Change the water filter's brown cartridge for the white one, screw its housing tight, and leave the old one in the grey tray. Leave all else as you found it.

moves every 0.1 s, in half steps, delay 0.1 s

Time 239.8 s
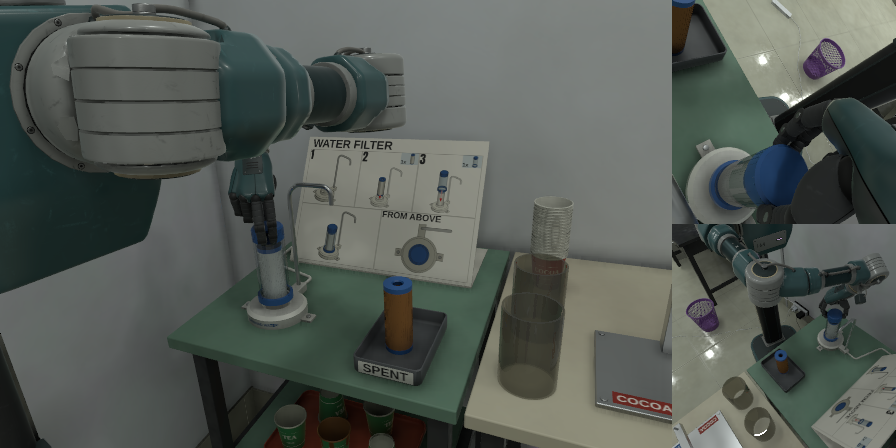C521 R465579455500599510499510401051t514512624i524577625m507579625r490543556l478542551e509518414

R493502500500610500500
R491502501500612500500e553518457
R492502503500612500500e555512453
R495502503501612502500e558510446
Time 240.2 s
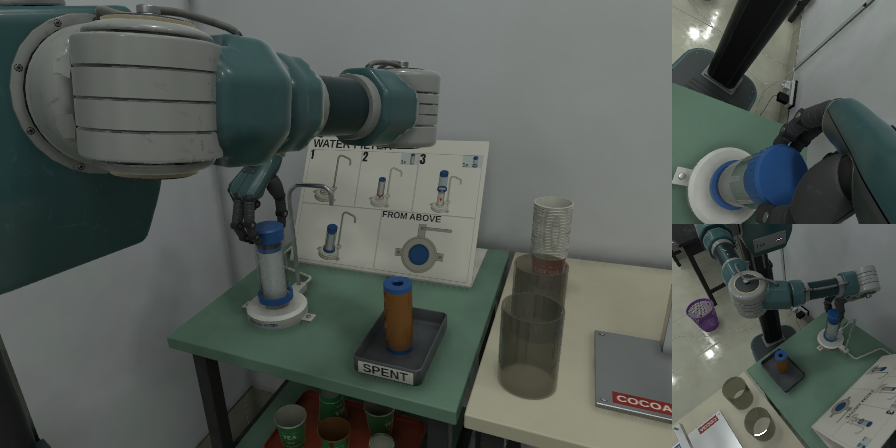C521 R464579454508599507428511432051t515512624i524577625m507579625r490543556l478542551e519523406

R496502505501612502500
R497502507501612502500e553498443
R500500507501610502500
R500500507501602502500
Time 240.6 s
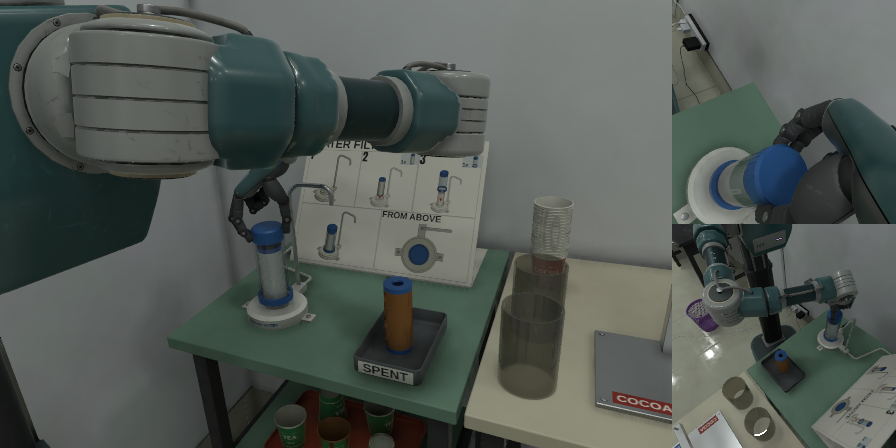C521 R464579455511599498402511516051t515512624i524577625m507579625r490543556l478542551e533523392

R502500506501596502500e528472469
R501500504501592502500e519482478
R501500504503590501500
R502498503500592500500
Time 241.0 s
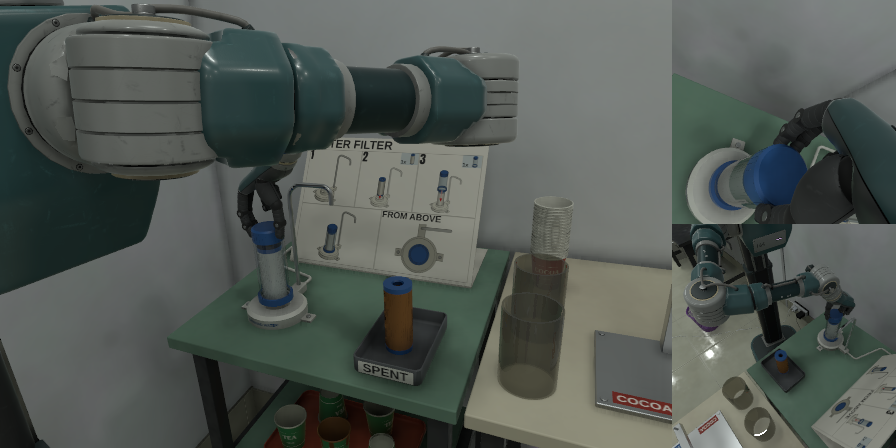C521 R464579455507599492434511575051t516512624i524577625m507578625r490543556l478542551e537519387

R502498503500594500500
R504498502500596500500
R504498502502602499500
R503498501502608499500
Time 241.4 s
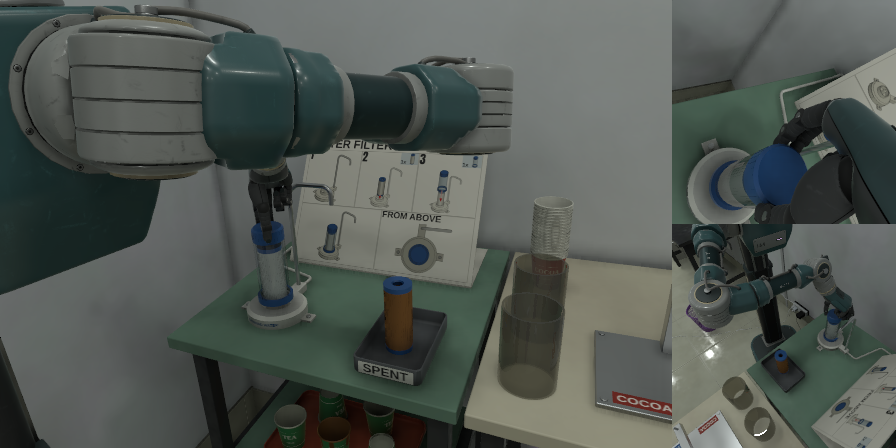C521 R464579456500599489500511599051t516512624i524577625m507578625r490543556l478542551e534524391

R504498499500612500500e451528550
R503498498500612500500
R502498496499610498500e440514555
R502500496497610499500e445472559
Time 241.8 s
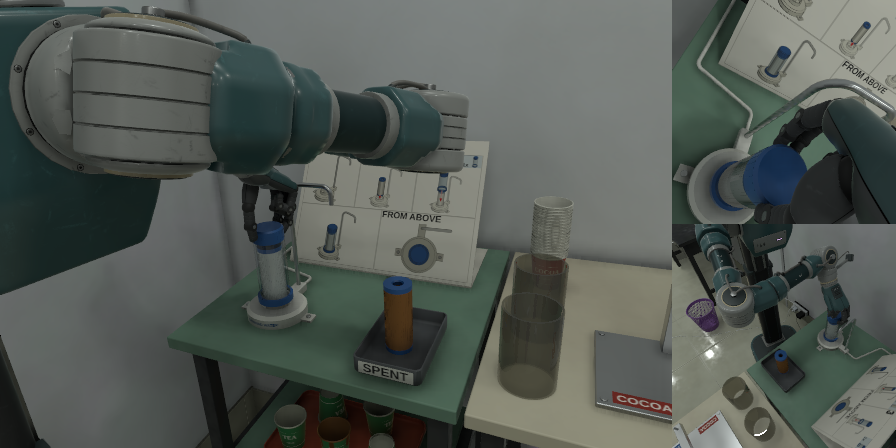C521 R465580456492599493566511574051t516512624i524577625m507578625r490543556l478542551e526529398

R501500494497610499500e447440560
R501498494499606498500e449466546
R501498494499590498500e460500527
R498498494500570500500e473498518
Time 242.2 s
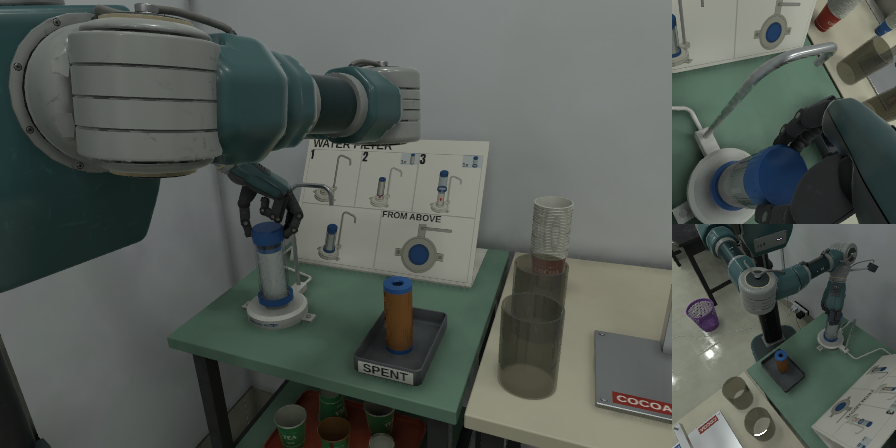C521 R465580456490599500599510497051t515512624i524577625m507578625r490543556l478542551e512523411

R499498496500540500500
R499498496
hold
hold
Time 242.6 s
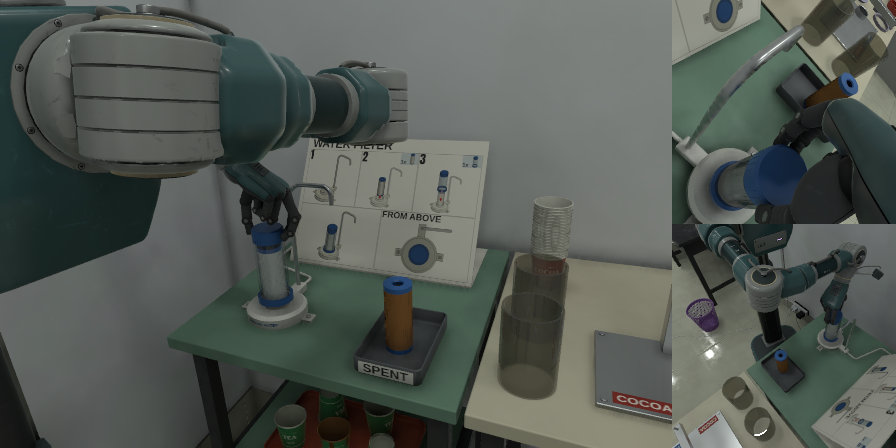C521 R465580455490599502597510479051t515512624i524577625m507578625r490543556l478542551e510523412

R499498498500500500500
hold
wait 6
R498500497500496500500t500519497i499491498m500490497
R498500497500492500500t500506500i500497500m500497500
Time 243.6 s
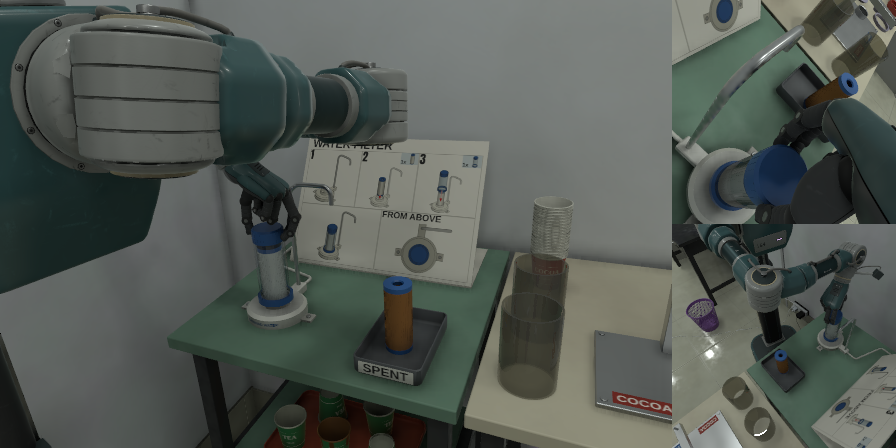C521 R465580455490599502597510480051t515512624i524577625m507578625r490543556l478542551e510523412

R498498497500486500500t500499500i500501500m500501500
R499498498500478500500t499499500i500501500m500501500
R500500500500458500500t499499500i500502500m500502500
R498500501500434500500t499498500i500502500m500502500e528460488
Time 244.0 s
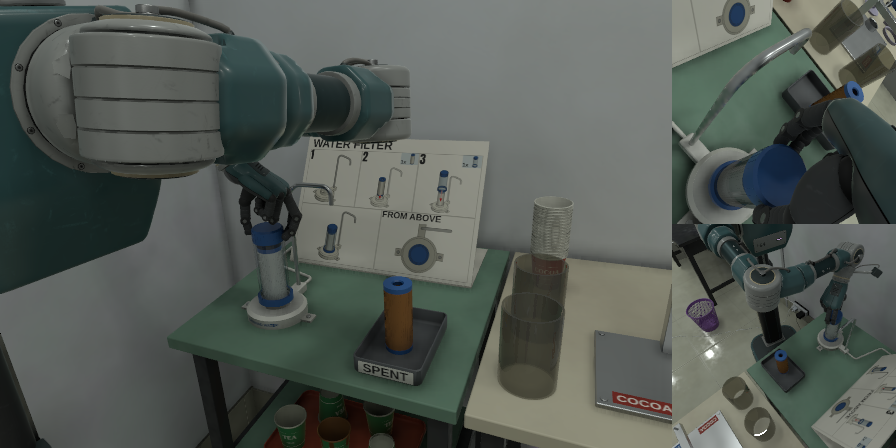C521 R465579455490599501599510494055t516510625i524579626m507580625r490543556l478542551e512521411

R497500502500410500500t499495500i500507500m500506500r500499502l500499501e535434484
R497498502501392502500i499507500m500506500l500499504
R497498502501384502500t499498500r500498506l500499503
R497500502500382500500t500501500r500499504l501499505
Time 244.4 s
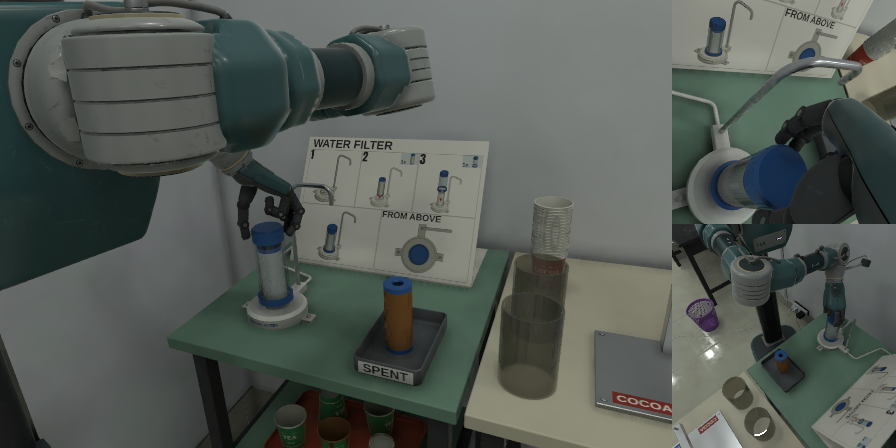C521 R465580456491599493580511560066t515505625i524586626m507586625r490542558l478540553e522510405

R496498501500382500500
R494498499501382502500t500501500r500500502l500501503e553476443
R494500499501392502500l500500502
R496498501501402502500r500500502
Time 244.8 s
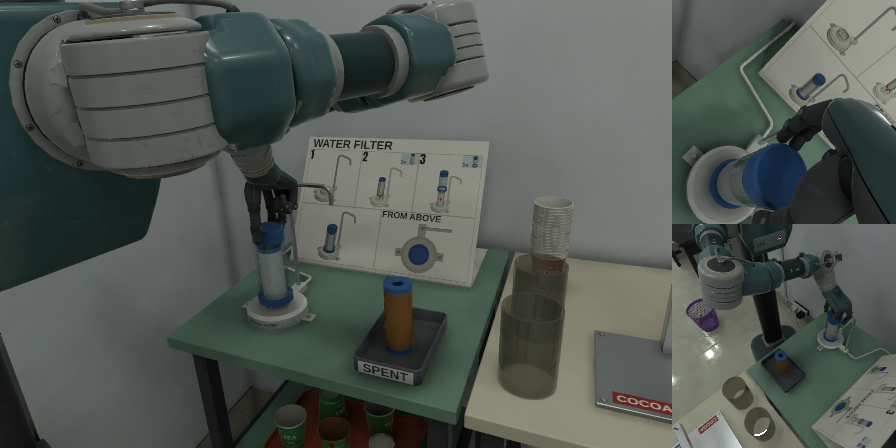C521 R465580456500599488505512599066t515506625i523587626m507587625r490541563l478540558e533504395

R496498501500410500500r500500502
R496498501500418500500l501500501
R496500501501424502500r500500502
R496500501501428502500r500499501l500499501
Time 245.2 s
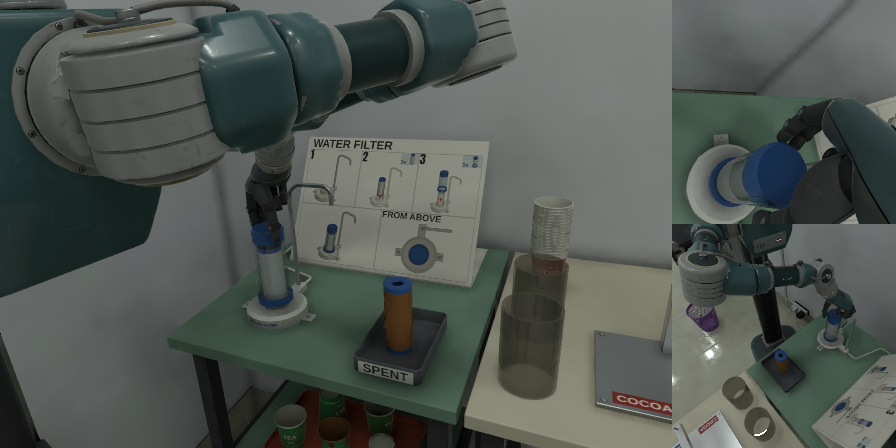C521 R464580455507599489449513585066t515506625i523587626m507587625r490541565l479540559e534501392

R496500501500426500500e503542501
R494500499499424498500e499584503
R496502498499418498500e492610503
R497502495499404498500e473592521
